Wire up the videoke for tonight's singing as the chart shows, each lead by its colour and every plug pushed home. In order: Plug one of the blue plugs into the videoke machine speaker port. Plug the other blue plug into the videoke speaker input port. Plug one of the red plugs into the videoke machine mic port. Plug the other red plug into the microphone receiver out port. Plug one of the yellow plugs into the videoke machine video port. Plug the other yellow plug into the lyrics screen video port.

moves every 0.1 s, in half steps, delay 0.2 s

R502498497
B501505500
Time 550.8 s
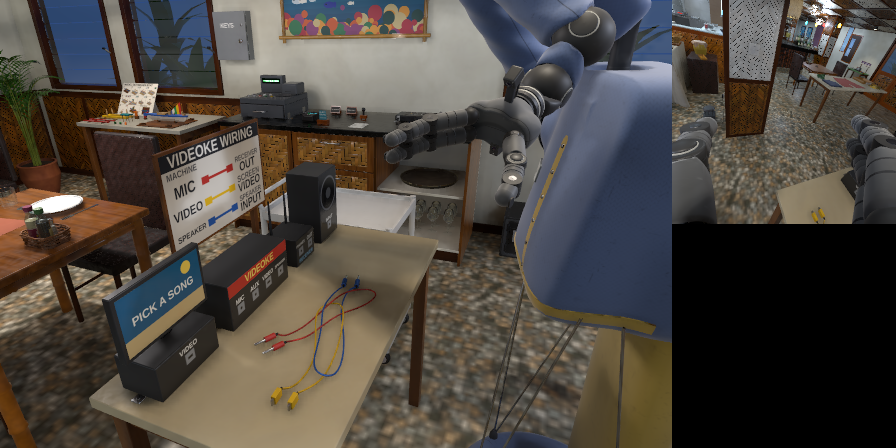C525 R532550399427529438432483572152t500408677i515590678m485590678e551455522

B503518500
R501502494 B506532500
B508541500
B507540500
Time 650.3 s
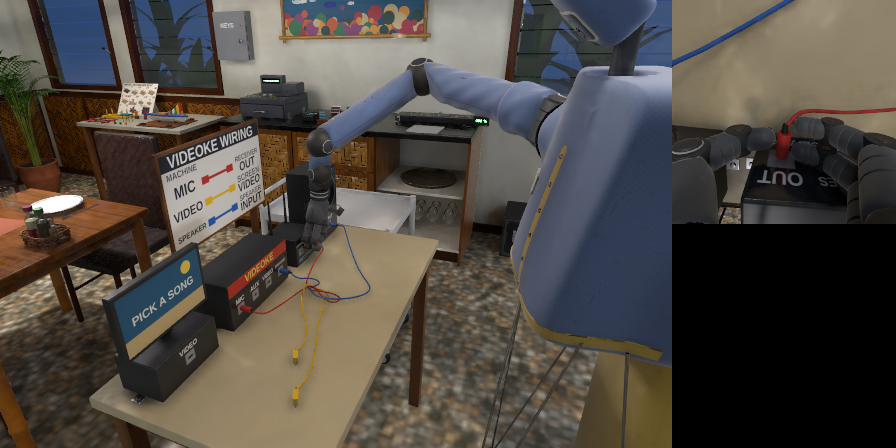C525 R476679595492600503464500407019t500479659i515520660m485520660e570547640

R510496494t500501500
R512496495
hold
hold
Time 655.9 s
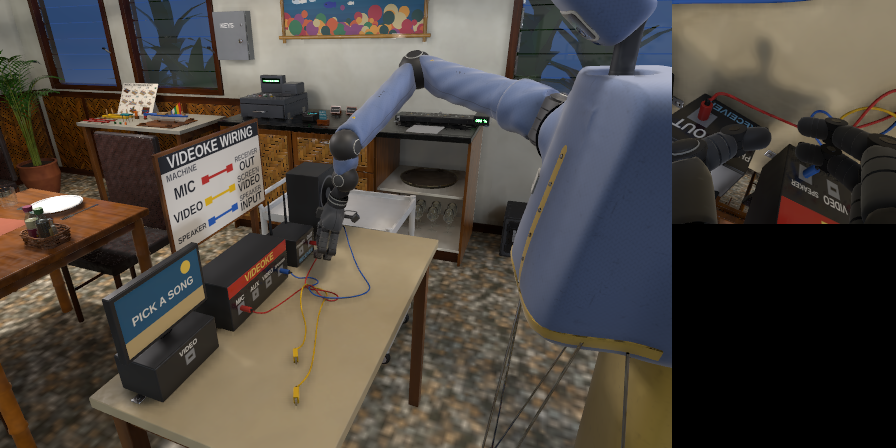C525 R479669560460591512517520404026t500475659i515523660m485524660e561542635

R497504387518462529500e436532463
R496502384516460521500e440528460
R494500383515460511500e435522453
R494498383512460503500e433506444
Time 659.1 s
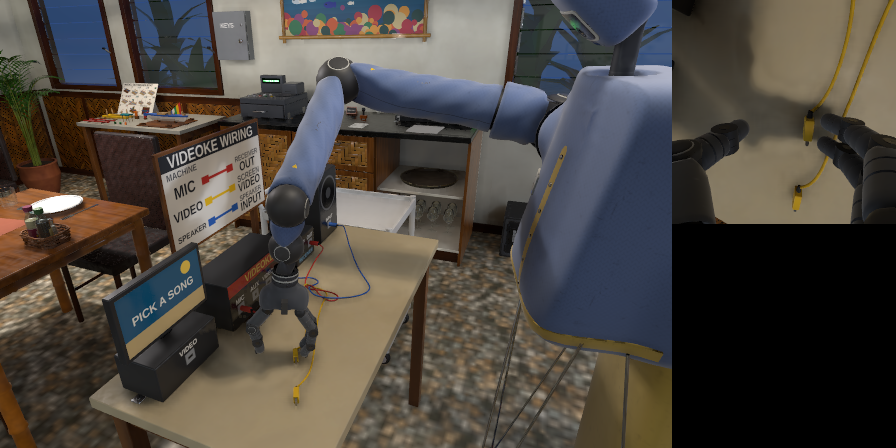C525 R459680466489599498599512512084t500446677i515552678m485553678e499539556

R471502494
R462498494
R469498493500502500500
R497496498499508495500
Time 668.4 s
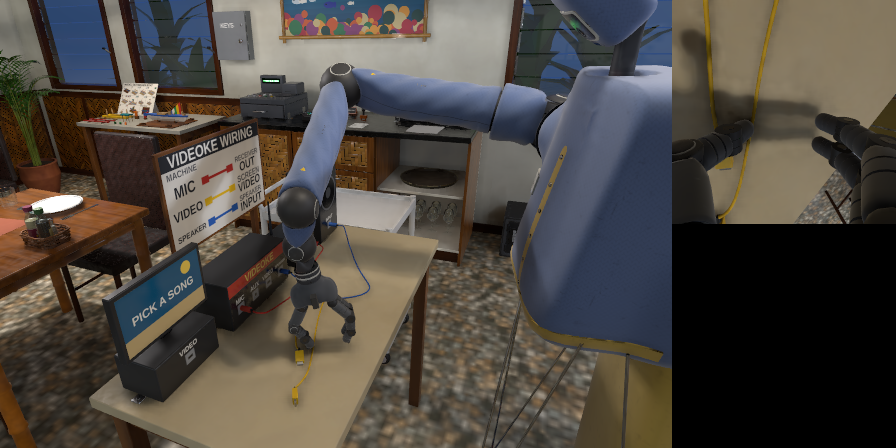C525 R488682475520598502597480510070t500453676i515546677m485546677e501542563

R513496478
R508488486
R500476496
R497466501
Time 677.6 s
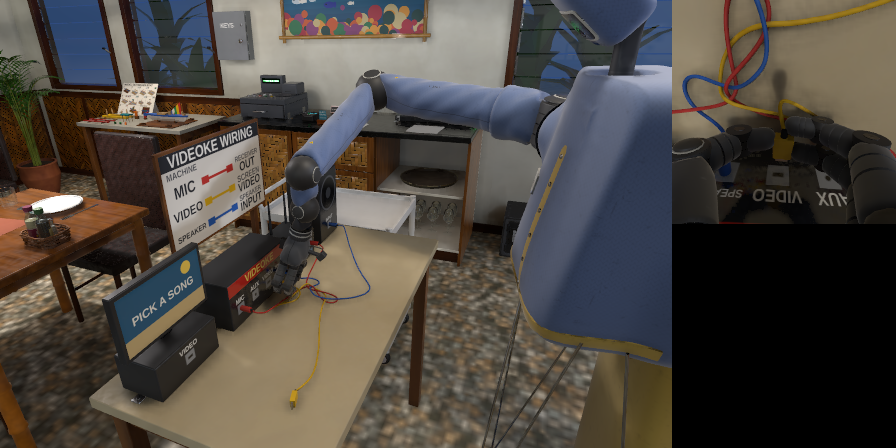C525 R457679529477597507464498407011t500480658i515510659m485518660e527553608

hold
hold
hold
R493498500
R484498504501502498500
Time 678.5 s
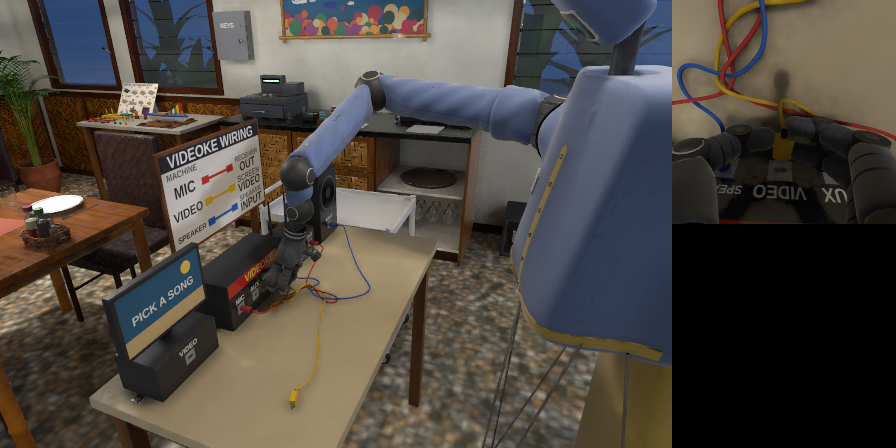C525 R453679530478597508463499407011t500480658i515510659m485518660e526553607

R489496503
R491498504e496500495
R492496502
R493496500
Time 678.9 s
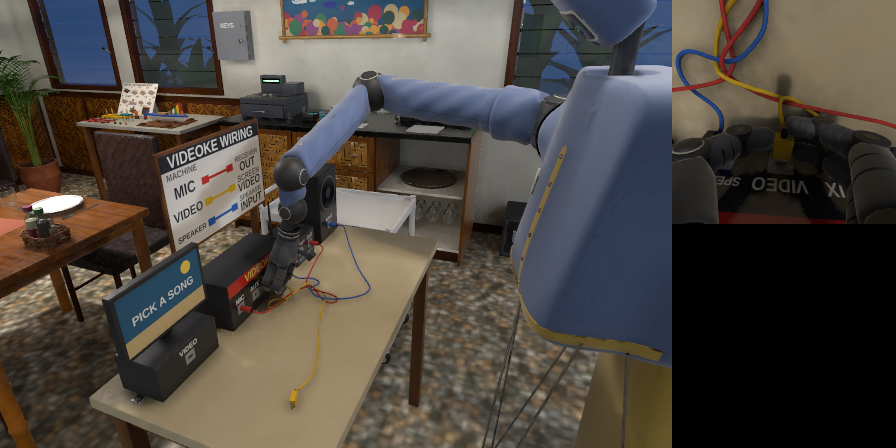C525 R450679532479597510463501407011t500480658i515510659m485518660e524552605

R497498501
hold
hold
hold
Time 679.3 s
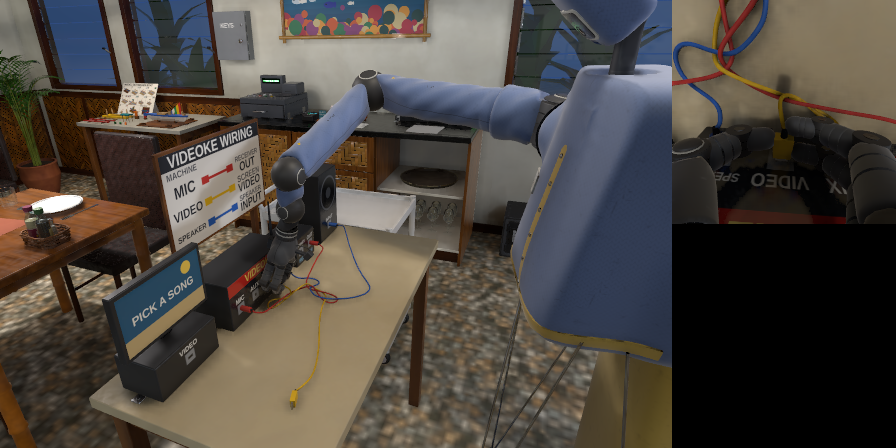C525 R449679532478597510463501407011t500480658i515510659m485518660e524552605

R495496501
R489496503
R486496504
R485496505500502500500
R485496505
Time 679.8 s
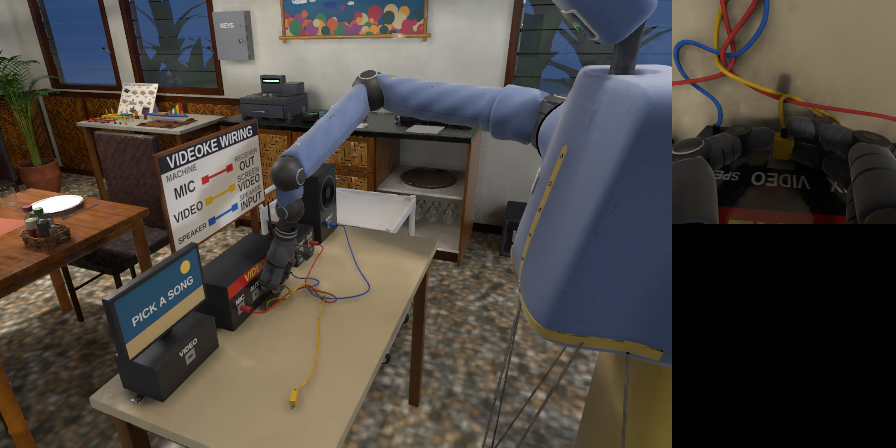C525 R448679532478597510463501407011t500480658i515510659m485518660e524552605

R487498506
R488496505
hold
R494496503
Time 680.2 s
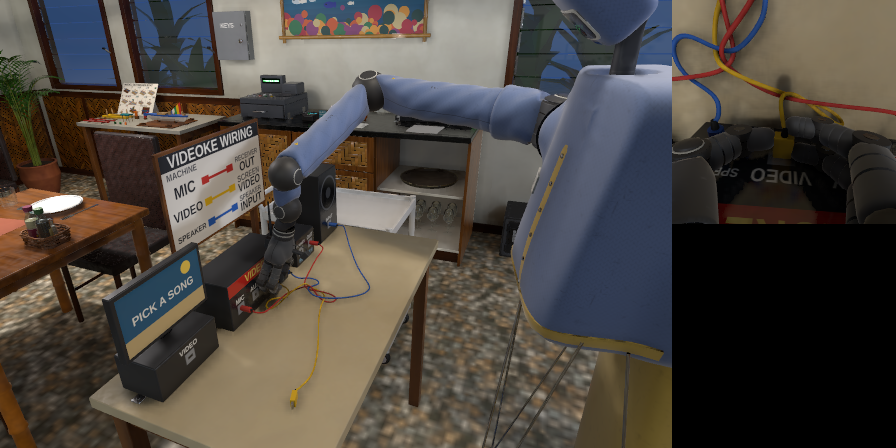C525 R447679533479597510463501407011t500480658i515510660m485518659e524553605

R497496501
R498496499
hold
hold
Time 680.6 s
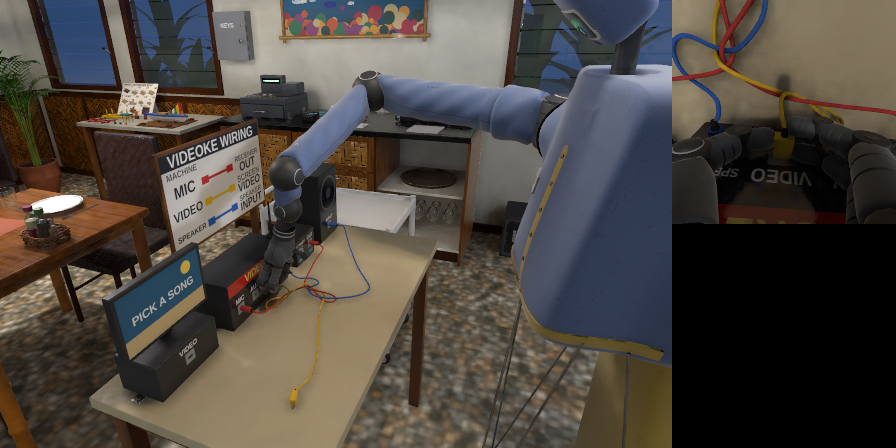C525 R447680533478597510463501407011t500480658i515510660m485518659e524553605

R498494499t500506497i500496498m500495498
R500494500t500501499i500504499m500500499
R501492498t500495500i500513500m500506500
R502486497t500492501i500513500m500507500
R505474496t500492501i500514501m500507501
R509466493501498498500t500496501i500508501m500506501
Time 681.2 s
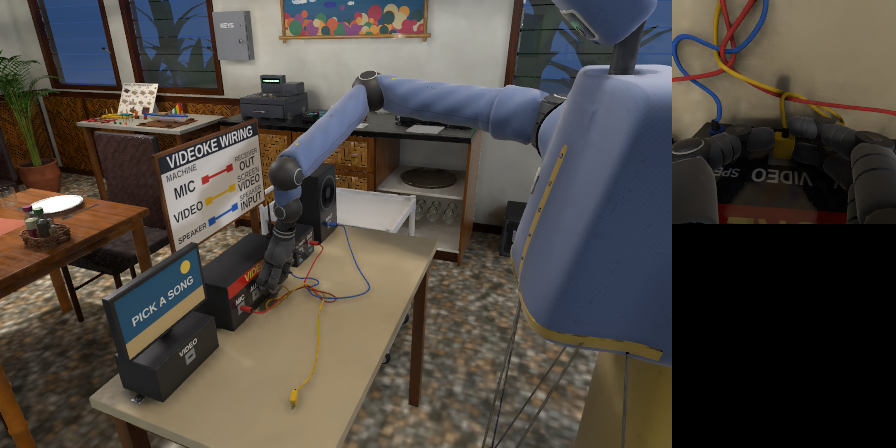C525 R447679533478597510463501407019t500478658i515517659m485521659e524552605

R517462482502490497500t500499500i500503500m500502500e499476495
R526462464504480498500e496472491
R530470437505464503500m500499500e490476482
R531482412506450510500
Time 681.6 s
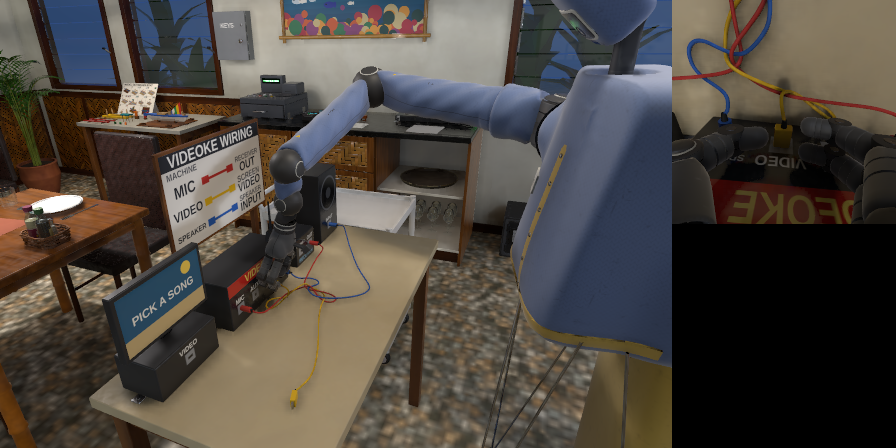C525 R451671529479597509470503405032t500472659i515526660m485527660e524547604

R528494401507446523500
R527500402505450535500
R528504401504452541500e496528500
R527504398505454542500e489536491
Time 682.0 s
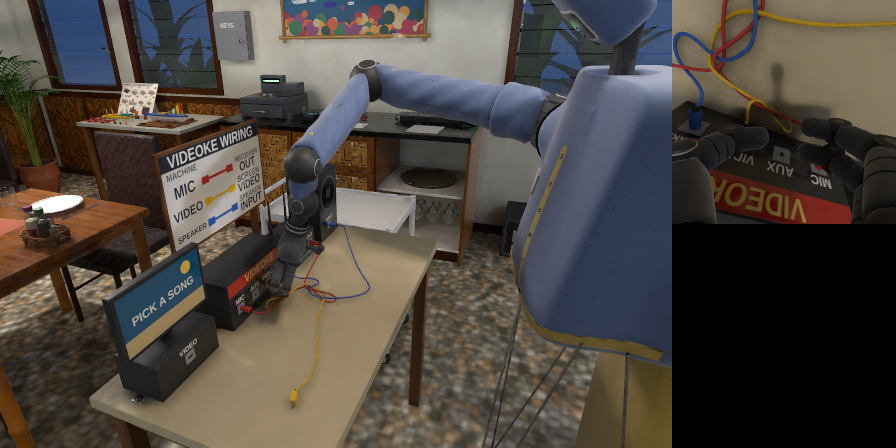C525 R456669510461592503506506400032t500472659i515526660m485526660e522546601

R525504390506456538500e478540478
R525504387508456530500e473540470
R524500384512454519500e465522454
R525498382518454506500
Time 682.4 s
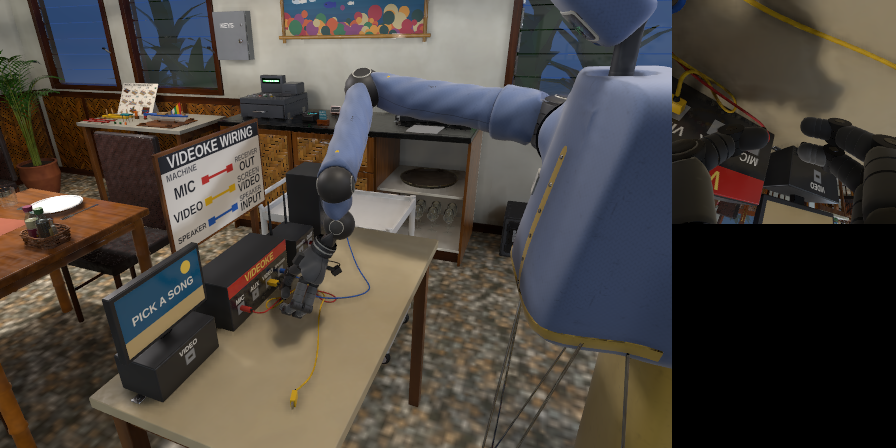C525 R461670487440579491536517408032t500472659i515526660m485526660e516552594

R522494383521456492500
R520492387522458478500e451464397
R516490393525458466500e457450391
R515490400527458458500
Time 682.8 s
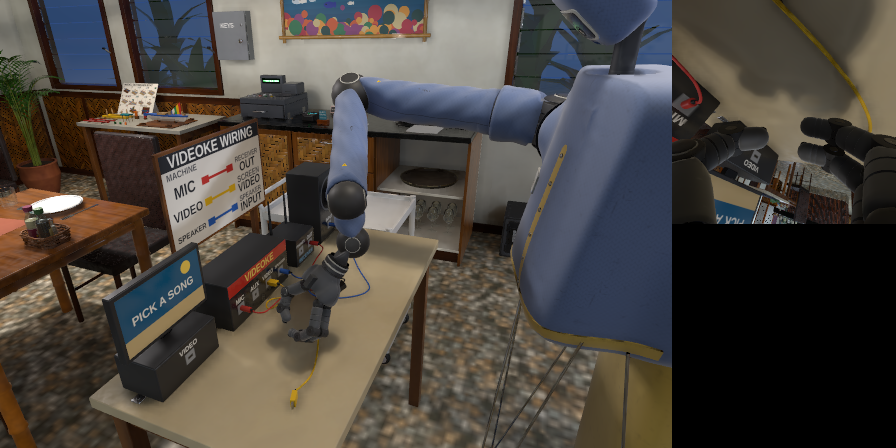C525 R465670465445582484561526425032t500472659i515526660m485526660e505548574

R513488406527460453500
R514490409527458451500
R517496408521452457500
R518504411515450467500e478496383
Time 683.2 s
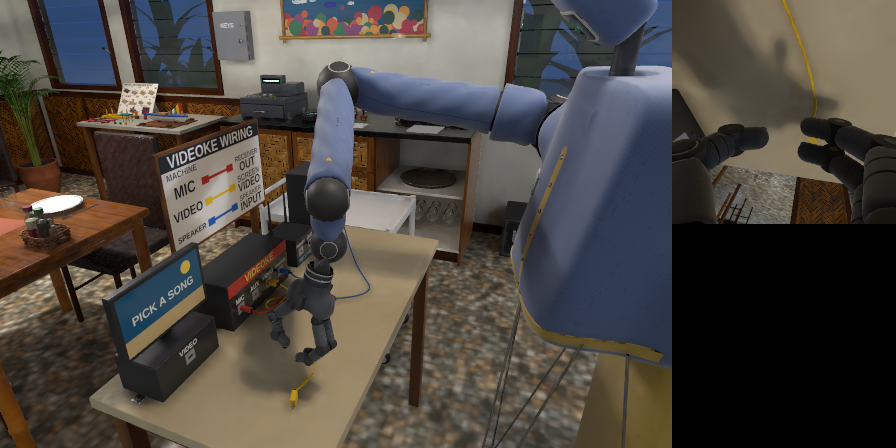C525 R469669444476597489587516453031t500472659i515526660m485526660e497540548

R514518432508458482500
R509528457504470493500
R505522480500484500500
R503506495
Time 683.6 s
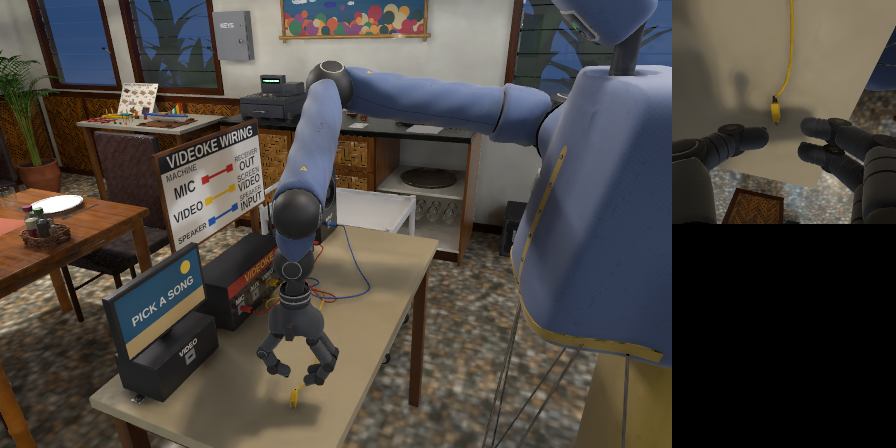C525 R472672428499600495599500485031t500472659i515526660m485526660e493540528

hold
hold
R505496512501500491500t500496500i500504500m500504500
R507496523503500483500t500490504i500513507m500513507
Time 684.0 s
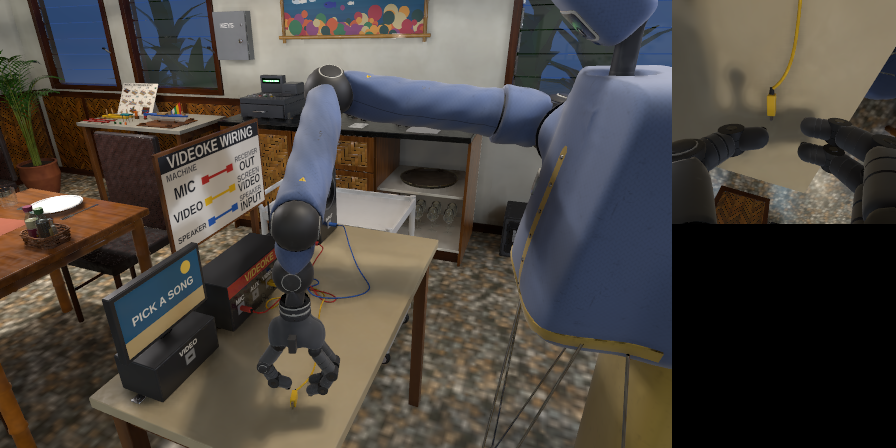C525 R473674427499600495599500489031t500472659i515526660m485526660e493541527

R506506525502500480500t500486512i500519517m500519517
R505520519502500480500t500486515m500515515
R503524511502500480500
R502520504503500483500
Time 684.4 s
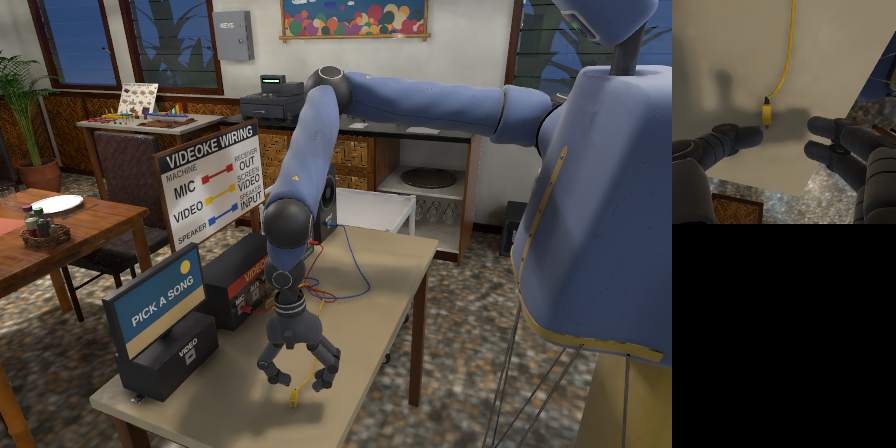C525 R474676432512599496599487489064t500458670i515545675m485545675e493544530

R510512499502500489500
R521502496502500497500
R525498496t500499500
R521498496
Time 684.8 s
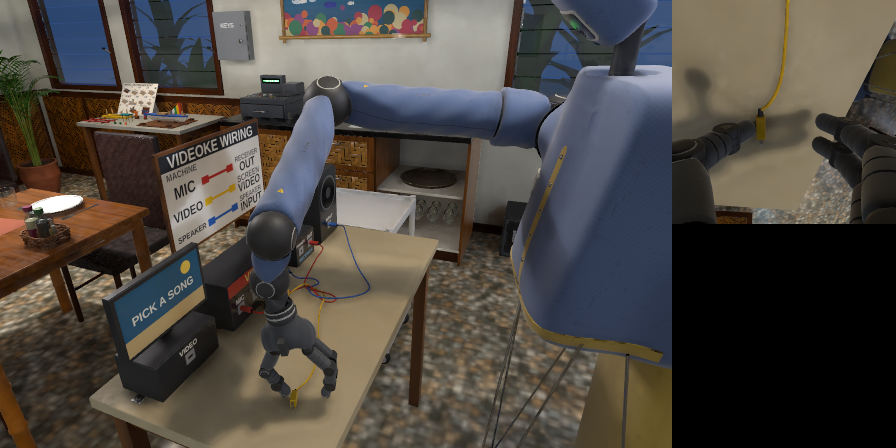C525 R476679432521598497597479489069t500454675i515546677m485546677e492547528

R517502498
R518506497
R521506496
R524502495
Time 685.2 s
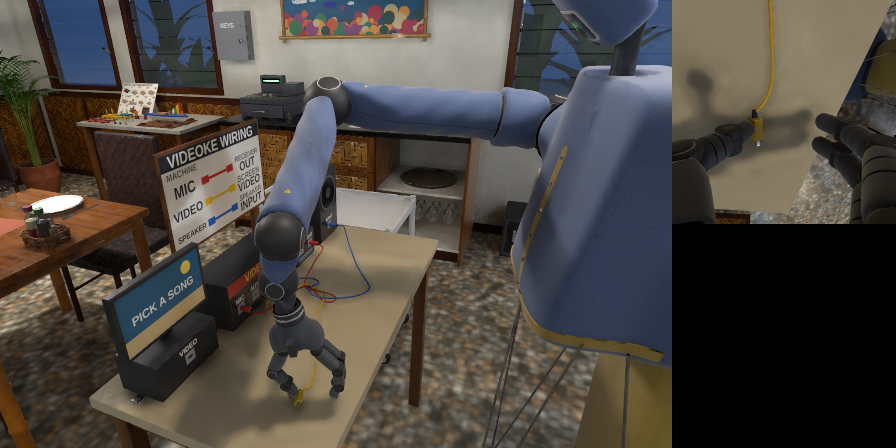C525 R480679432520598498597480489070t500453675i515546677m485546677e492548528

R528500496
R528498496e500502504
R521494496e500498500
R516490496e501494498
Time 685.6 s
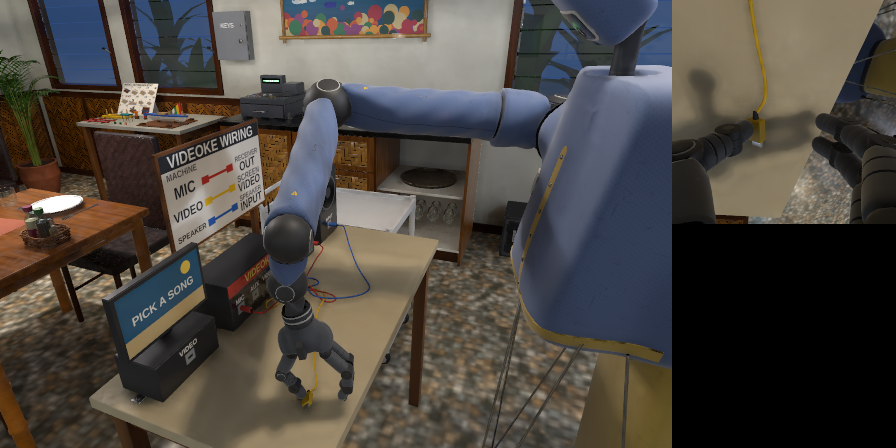C525 R485680431520598498597480489070t500453675i515546677m485546677e492549529

R514492496
R515494497
R515496497
R515498497
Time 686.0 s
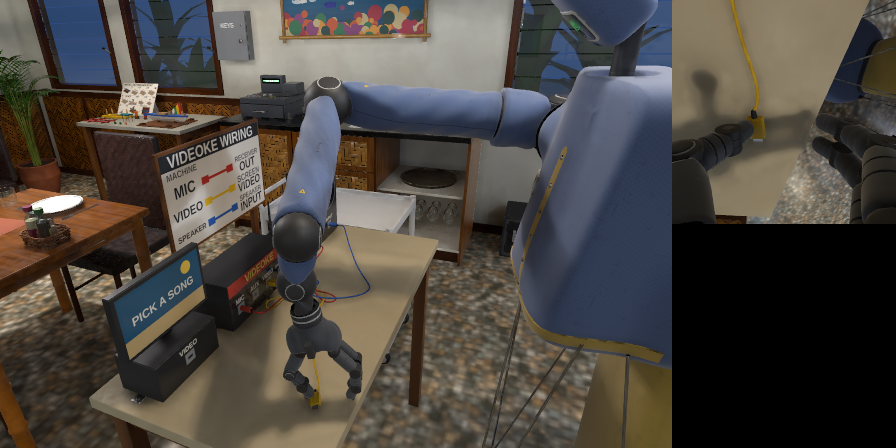C525 R489679431520598498597480489070t500453675i515546677m485546677e493548530

R511496497
R504492498
R499486497
R496484500500498500500
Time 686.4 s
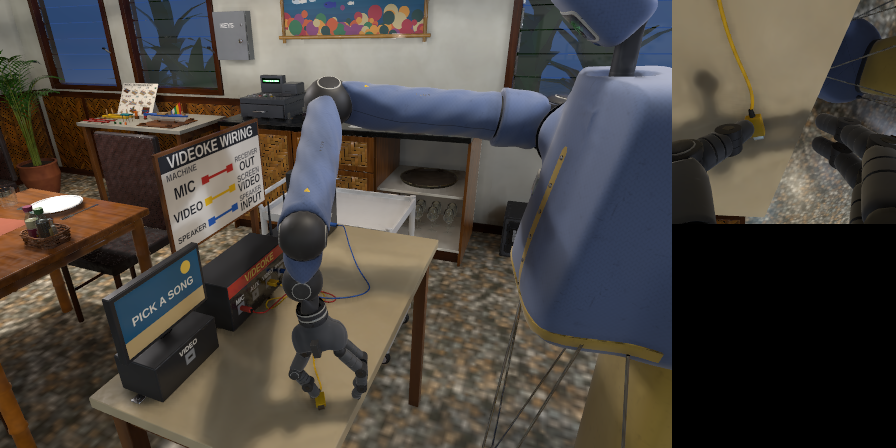C525 R491678431520598498597480489070t500453675i515546677m485546677e493547530

R485490503499494506500
R471500506498488515500
R468504507498486520500
R468506507498484520500
